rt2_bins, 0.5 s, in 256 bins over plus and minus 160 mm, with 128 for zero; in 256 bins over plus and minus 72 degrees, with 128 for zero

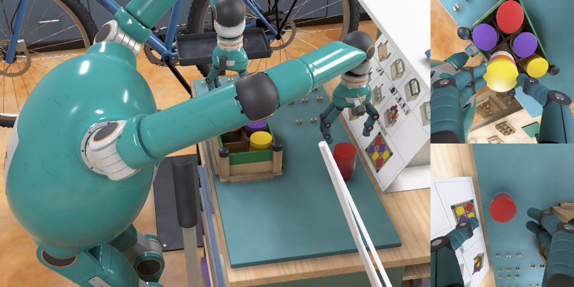R 612 -140 1030, 0 0 -100, -100 0 0, 76, tips 0 -47 145, 12 46 147, -12 46 147. L 350 -1 1076, -1 1 -100, 80 -60 -1, 45, tips 0 31 145, 12 -31 146, -12 -32 146. Base. Camera 178 -1278 1935, 8 78 -62, 99 -13 -4

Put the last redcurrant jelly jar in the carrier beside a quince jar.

0 128 128 128 128 128 128 99 128 128 128 128 128 128 128 128 128 128 128 107 128 128 128 193 128 128 128 128 128 128 128 128 128 128 128 128
